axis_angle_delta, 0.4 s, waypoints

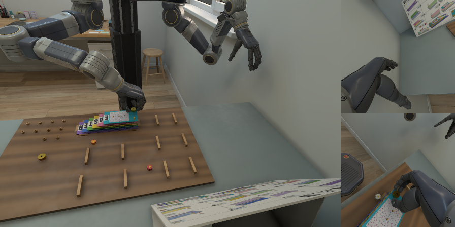R 434 -142 873, 0 0 -100, -6 100 0, 24, tips 15 28 124, 24 67 125, 6 66 125, -10 41 66, -22 39 60. L 496 337 1032, 4 1 -100, -99 -10 -4, 96, tips 15 12 123, 21 -106 124, 4 -106 125, -13 -107 122, -28 -104 102. Base. Camera 1000 -305 1311, -67 41 -62, 47 88 8

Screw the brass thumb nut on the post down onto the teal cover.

right position: 0.0 -0.1 -0.1; rotation: -0.01 0.00 -1.00 1.5; gripper: 1.4; thumb: 0.0 0.5 0.0; index: 0.0 -0.4 0.0; middle: 0.0 -0.4 0.0; ring: 0.0 0.0 0.0; little: 0.0 0.0 0.0
left position: -0.1 0.0 0.0; thumb: 0.0 0.0 0.0
base: 0.0 0.0 0.0
